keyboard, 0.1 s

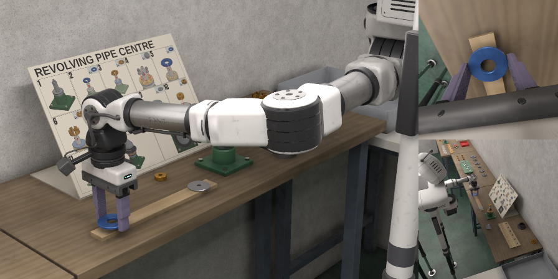R -198 636 1198, 0 100 0, -72 0 69, 57. Base. Camera 1524, -1 37 93, 100 2 0

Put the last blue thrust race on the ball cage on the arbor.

> d7 r17 w10 x8
